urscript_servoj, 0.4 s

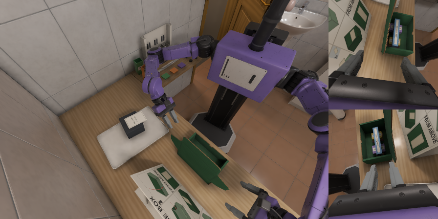R joints 69 55 122 102 79 89 -63, 534 -146 208, 12 63 -77, 98 -19 -1, 31. L joints 112 19 19 40 49 -106 103, 641 224 192, -12 -67 -73, -98 18 0, 94. Torso joints 714. Base. Camera 830 35 844, -44 -34 -83, -59 80 -2
servoj([1.2029, 0.9598, 2.1354, 1.7722, 1.3723, 1.5483, -1.0934]) # right
rq_move(172) # right
servoj([1.9572, 0.3373, 0.3389, 0.7012, 0.8489, -1.8445, 1.8035]) # left
rq_move(0) # left
set_torso([0.714])
set_base([0.000, 0.000, 0.0000])

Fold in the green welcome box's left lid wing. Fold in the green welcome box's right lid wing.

servoj([1.1870, 0.9015, 2.1233, 1.6017, 1.4198, 1.5172, -1.2451]) # right
servoj([1.9582, 0.3383, 0.3390, 0.7031, 0.8491, -1.8451, 1.8030]) # left
set_base([0.000, 0.000, -0.0004])
